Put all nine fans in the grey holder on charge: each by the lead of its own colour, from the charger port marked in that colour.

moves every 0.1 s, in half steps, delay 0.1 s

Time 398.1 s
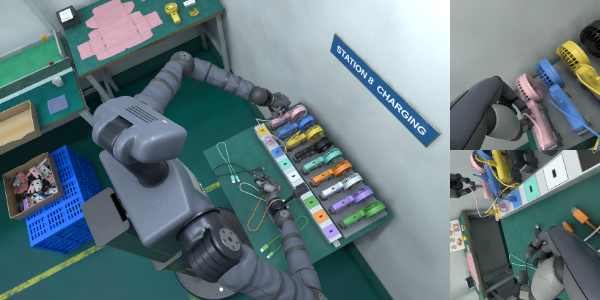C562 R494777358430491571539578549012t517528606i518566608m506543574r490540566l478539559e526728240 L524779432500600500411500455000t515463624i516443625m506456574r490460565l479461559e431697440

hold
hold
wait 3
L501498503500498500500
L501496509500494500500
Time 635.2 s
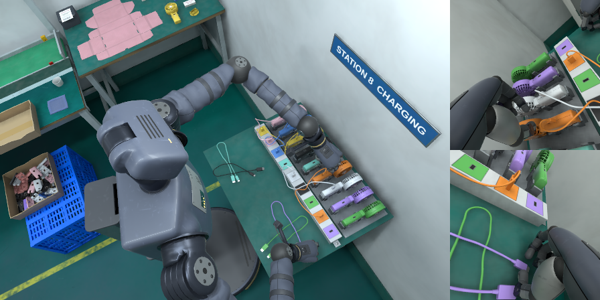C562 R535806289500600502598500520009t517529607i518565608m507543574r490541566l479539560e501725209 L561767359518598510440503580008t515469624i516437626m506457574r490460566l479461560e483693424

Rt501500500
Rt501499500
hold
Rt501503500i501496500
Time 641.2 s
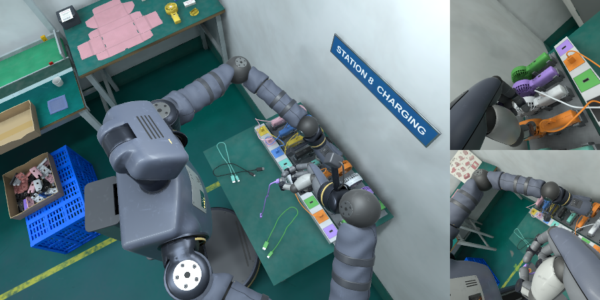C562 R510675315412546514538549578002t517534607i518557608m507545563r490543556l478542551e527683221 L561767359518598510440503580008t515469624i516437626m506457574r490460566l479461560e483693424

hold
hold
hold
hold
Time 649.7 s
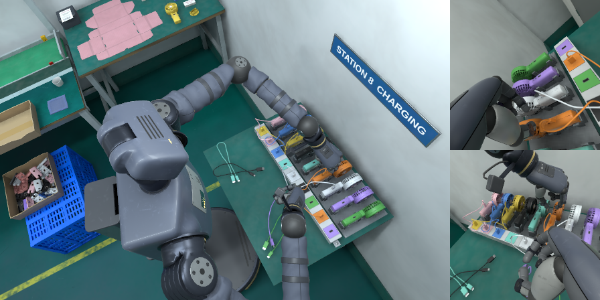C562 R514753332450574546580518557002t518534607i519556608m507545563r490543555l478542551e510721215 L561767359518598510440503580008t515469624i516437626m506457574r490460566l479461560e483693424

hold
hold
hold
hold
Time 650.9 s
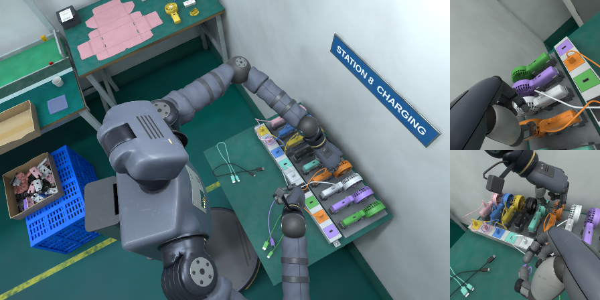C562 R514753332450574546580518557002t518534607i519556608m507545563r490543555l478542551e510721215 L561767359518598510440503580008t515469624i516437626m506457574r490460566l479461560e483693424

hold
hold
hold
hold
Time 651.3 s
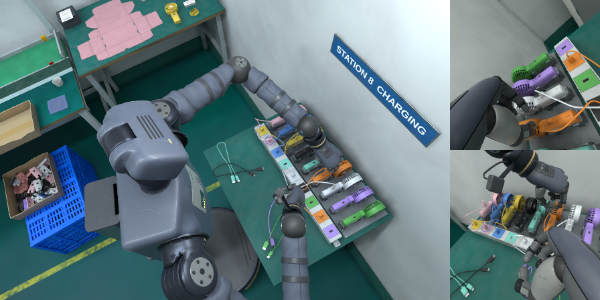C562 R514753332450574546580518557002t518534607i519556608m507545563r490543555l478542551e510721215 L561767359518598510440503580008t515469624i516437626m506457574r490460566l479461560e483693424

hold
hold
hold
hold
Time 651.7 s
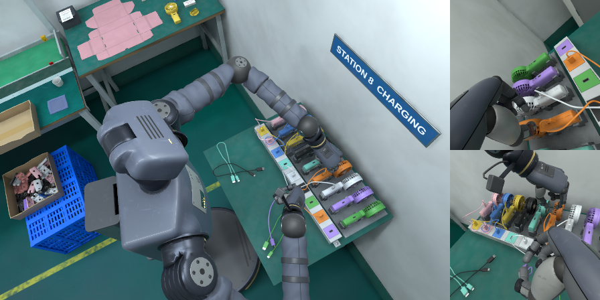C562 R514753332450574546580518557002t518534607i519556608m507545563r490543555l478542551e510721215 L561767359518598510440503580008t515469624i516437626m506457574r490460566l479461560e483693424

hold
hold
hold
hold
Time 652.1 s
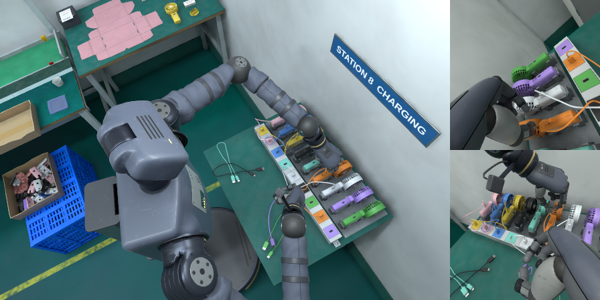C562 R514753332450574546580518557002t518534607i519556608m507545563r490543555l478542551e510721215 L561767359518598510440503580008t515469624i516437626m506457574r490460566l479461560e483693424

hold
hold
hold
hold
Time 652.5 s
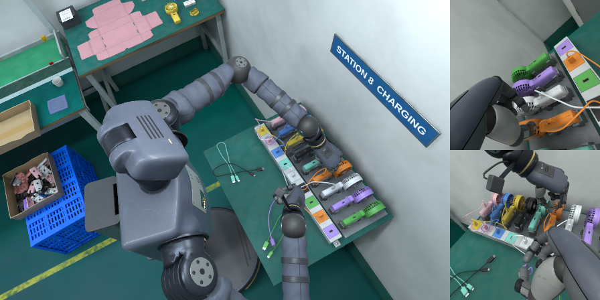C562 R514753332450574546580518557002t518534607i519556608m507545563r490543555l478542551e510721215 L561767359518598510440503580008t515469624i516437626m506457574r490460566l479461560e483693424

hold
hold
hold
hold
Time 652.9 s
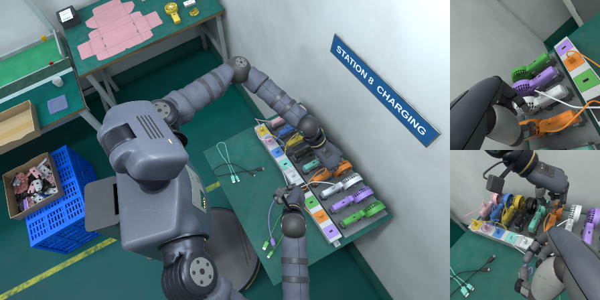C562 R514753332450574546580518557002t518534607i519556608m507545563r490543555l478542551e510721215 L561767359518598510440503580008t515469624i516437626m506457574r490460566l479461560e483693424

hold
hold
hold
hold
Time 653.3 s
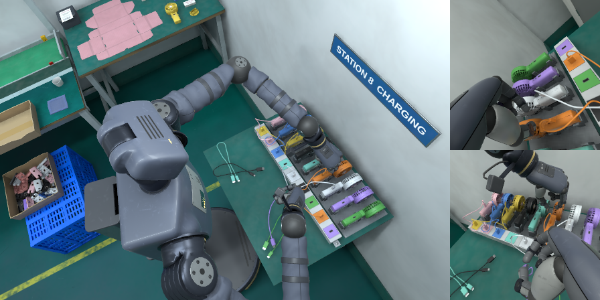C562 R514753332450574546580518557002t518534607i519556608m507545563r490543555l478542551e510721215 L561767359518598510440503580008t515469624i516437626m506457574r490460566l479461560e483693424

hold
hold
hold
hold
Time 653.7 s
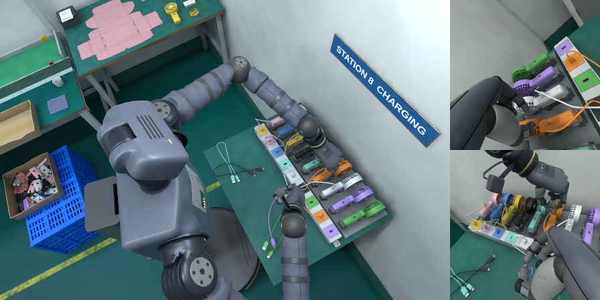C562 R514753332450574546580518557002t518534607i519556608m507545563r490543555l478542551e510721215 L561767359518598510440503580008t515469624i516437626m506457574r490460566l479461560e483693424

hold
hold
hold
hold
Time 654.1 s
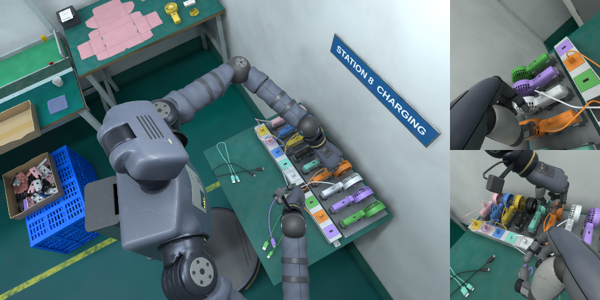C562 R514753332450574546580518557002t518534607i519556608m507545563r490543555l478542551e510721215 L561767359518598510440503580008t515469624i516437626m506457574r490460566l479461560e483693424

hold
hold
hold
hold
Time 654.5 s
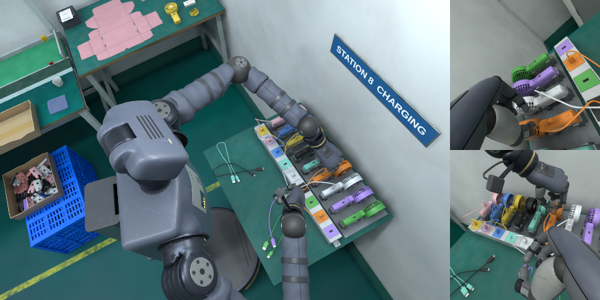C562 R514753332450574546580518557002t518534607i519556608m507545563r490543555l478542551e510721215 L561767359518598510440503580008t515469624i516437626m506457574r490460566l479461560e483693424

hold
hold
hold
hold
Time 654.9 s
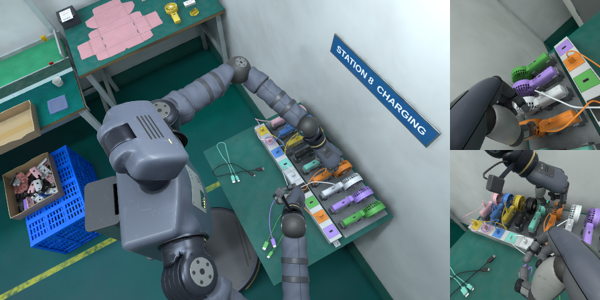C562 R514753332450574546580518557002t518534607i519556608m507545563r490543555l478542551e510721215 L561767359518598510440503580008t515469624i516437626m506457574r490460566l479461560e483693424

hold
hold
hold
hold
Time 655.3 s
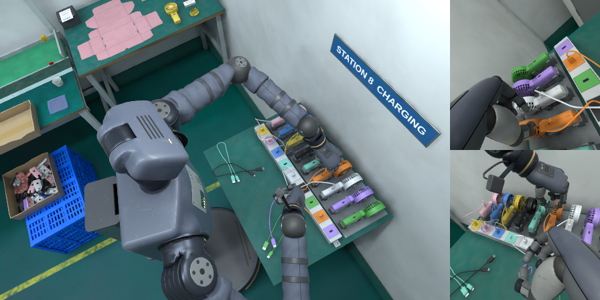C562 R514753332450574546580518557002t518534607i519556608m507545563r490543555l478542551e510721215 L561767359518598510440503580008t515469624i516437626m506457574r490460566l479461560e483693424

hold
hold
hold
R500524494494498493500
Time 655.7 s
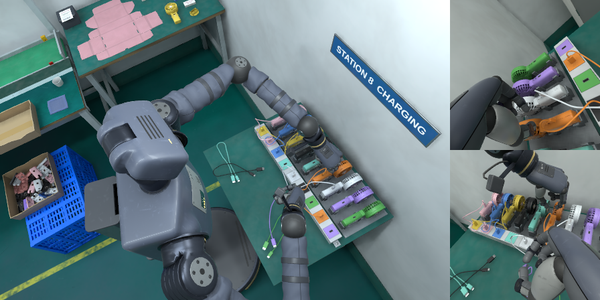C562 R514753332450574546580518557002t518534607i519556608m507545563r490543555l478542551e510721215 L561767359518598510440503580008t515469624i516437626m506457574r490460566l479461560e483693424

R501548487488498486500
R504564476484500480500
R505574463480500476500e485506489
R507578451476498475500e483504484
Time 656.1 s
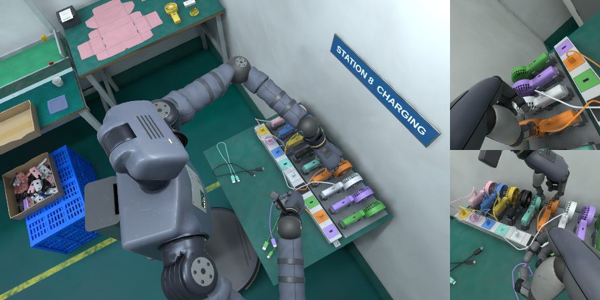C562 R515765328459583538581514557002t518534607i519556608m507545563r490543555l478542551e508723215 L561767359518598510440503580008t515469624i516437626m506457574r490460566l479461560e483693424

R510578446477498473500e477508482
R512578440477498473500
R515576437477498473500
R517570438476498475500
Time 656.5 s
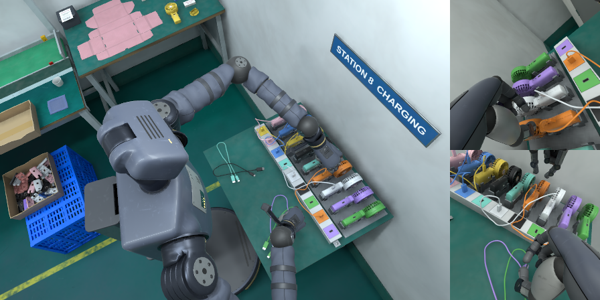C562 R518782315477595522582508556002t518534607i519556608m507545563r490543555l478542551e503724211 L561767359518598510440503580008t515469624i516437626m506457574r490460566l479461560e483693424

R517566438476498475500t500510495r499500500
R518558442481498479500t500509495i501493497
R519550449484500482500
R520538458486500486500
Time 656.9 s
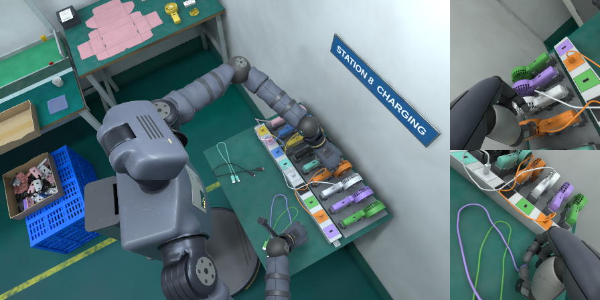C562 R523796301493600506583502556002t517534607i518556608m507545563r490543556l478541551e497726207 L561767359518598510440503580008t515469624i516437626m506457574r490460566l479461560e483693424

R517528466491500490500
R516522472496500494500
R516516478
R516516478
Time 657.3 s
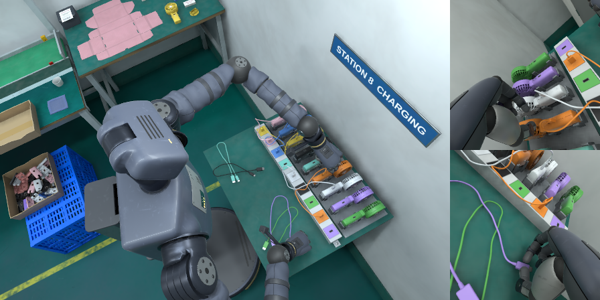C562 R527802294500600500583500556002t517534606i518557609m507545563r489543556l478541551e495726205 L561767359518598510440503580008t515469624i516437626m506457574r490460566l479461560e483693424

R513516479e503490493
R512514481
R511510483
R506508490
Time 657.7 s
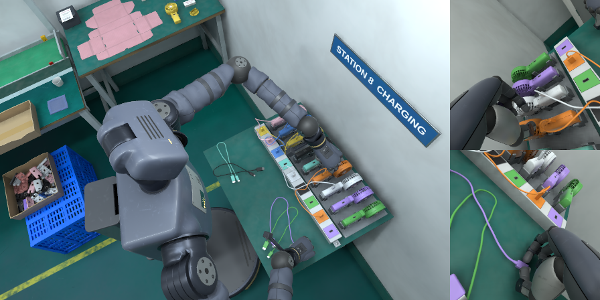C562 R530805290500600501583500556002t517534606i518557609m507545563r489543556l478541551e495724203 L561767359518598510440503580008t515469624i516437626m506457574r490460566l479461560e483693424

Rt501509495i502491494
Rt501511495i502489493
Rt502512494i503487492
Rt502514493i503486491
R498502499t503515492i504485490
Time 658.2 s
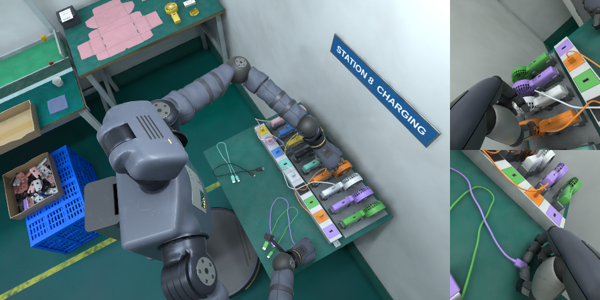C562 R531806289500600500583500556002t516534606i518557609m507545563r489543556l478541551e495723203 L561767359518598510440503580008t515469624i516437626m506457574r490460566l479461560e483693424

Ri503485491
Rt501507497i501493496
Rt500499500i500501500
Rt500498500i500502500
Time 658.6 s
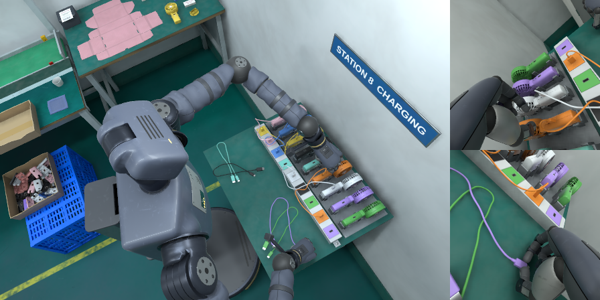C562 R531806289500600500583500556002t516534606i518557609m507545563r489543556l478541551e495723203 L561767359518598510440503580008t515469624i516437626m506457574r490460566l479461560e483693424

Rt500496501i500503500
Rt500495500i499504500
Rt500497500i499505500m500499504r500499502l500499502
Rt501500500i500504499m500499506r500498506l501497503
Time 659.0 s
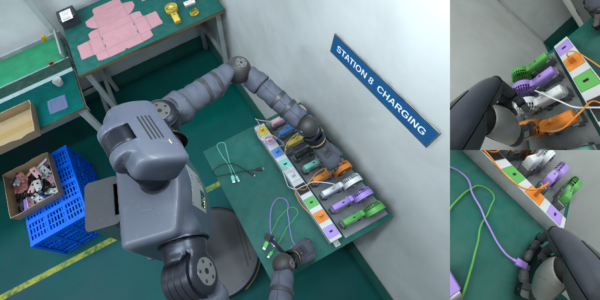C562 R531806288500600500583500556008t516530606i518561609m507545563r489543556l478541551e495724203 L561767359518598510440502580008t515469624i516437626m506457574r490460566l479461560e483693424

Ri500502499m500500506r500499504l501498505
R500502500m500500506r501497504l501499503
R500504500m500499505r501498504
Rm499499504l500500502
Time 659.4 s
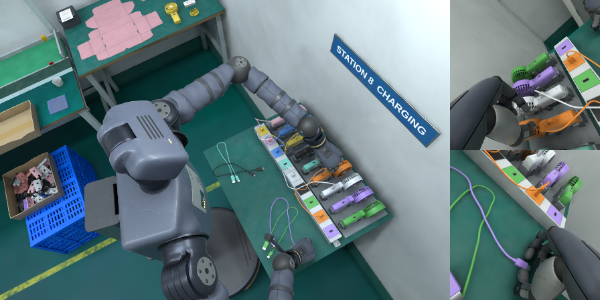C562 R531807288500600500583500556009t517530606i518564608m507544571r490540562l479539556e495724203 L561767359518598510440503580008t515469624i516437626m506457574r490460566l479461560e483693424

hold
Rm500500501r499500502l500500502
hold
Rt500502500i500498500r500501502l501500502
R500502500t500505500i500495500r500501501
R500504500l500500501
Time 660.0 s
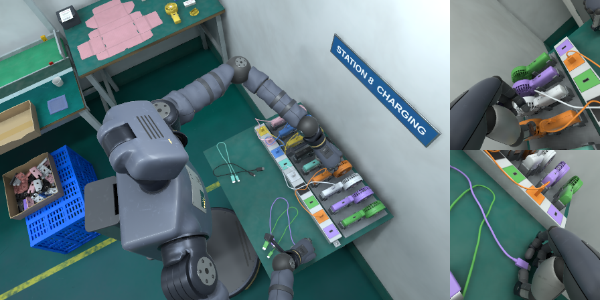C562 R531807289500600500583500556008t517531606i518564608m506543574r490539566l479539559e495724203 L561767359518598510440503580008t515469624i516437626m506457574r490460566l479461560e483693424

R498506499i500495500
Ri500495500
Rt500498500i500499500
Rt501500498i501498498m500500499r500500498l501500499
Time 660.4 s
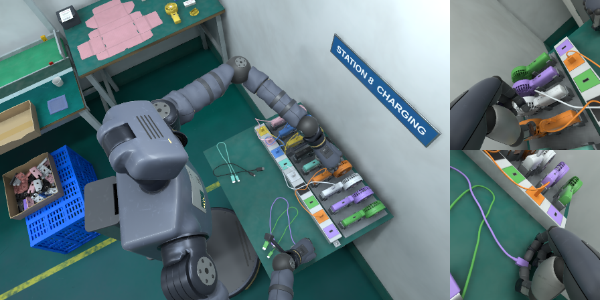C562 R531807289500600501583499556002t517534607i518559608m506543574r490540566l478539560e494724203 L561767359518598510440503580008t515469624i516437626m506457574r490460566l479461560e483693424

Rt501504497i501496497m500500497r500500497l501500497
Rr500500497
Rt500505498i500495499m500500497r500500497l501500497
Rt500504499m500500497r500500497
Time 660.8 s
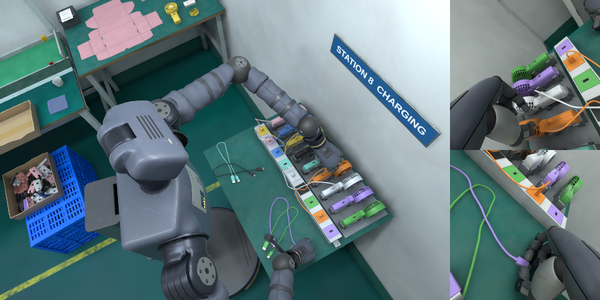C562 R531807289500600501583500556001t518535605i519558606m507543571r490540563l479539557e494724203 L561767359518598510440503580008t515469624i516437626m506457574r490460566l479461560e483693424

Ri501495499m500500497r500500497l501501498
Rt501505498m500500497r500500497l500500498
Ri501494498m500500497l500500498
Rm500500497r500501497l500500498
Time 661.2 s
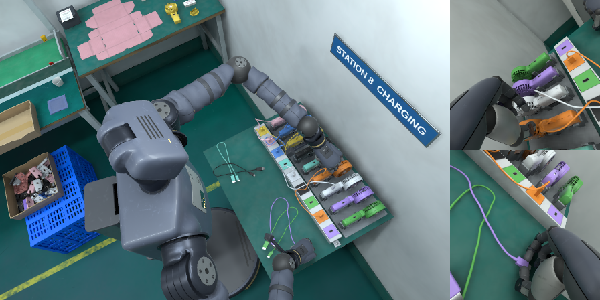C562 R531807289500600501583500556001t518535605i519558607m507543567r490540560l479539554e494724203 L561767359518598510440503580008t515469624i516437626m506457574r490460566l479461560e483693424

hold
Rm500501498l500501499
Rt500506498r500501499l500501499
R498496499t501511495i502490495m500501499r499502499 L482502490493502497500
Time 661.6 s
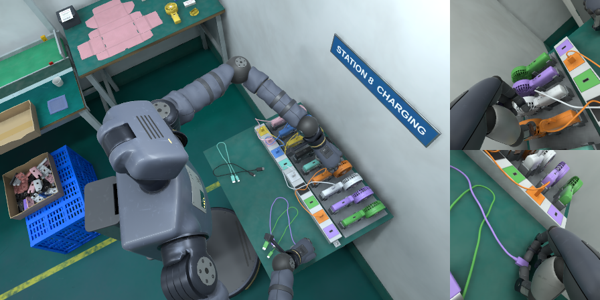C562 R531807289500600501583499556001t518535606i518558607m507544564r490541557l479540552e494724203 L561767359518598510440503580008t515469624i516437626m506457574r490460566l479461560e483693424

R497486501t501515492i503486492l500501499 L459504479485506489500
R498472506 L443506472478510484500
R495464513502502501500i503485492r500501499 L438504472475512483500
R492460518510504502500t502515492m500500499l500501500 L439504475473512482500
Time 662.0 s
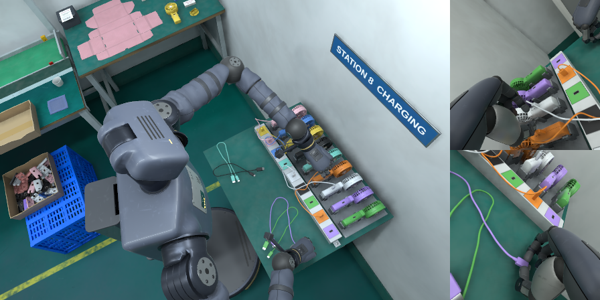C562 R530803289500600500583500556001t518535606i518558608m507545564r490542556l478541551e495723202 L552767354526596497446517582008t515469624i516437626m506457574r490460566l479461560e477697428

R491460527518506503500i503485491 L444504474473512482500
R489462530519508506500 L445504475473512482500
R489466532521508507500 L447504476473512482500
R488470534524508506500 L449506477473512482500
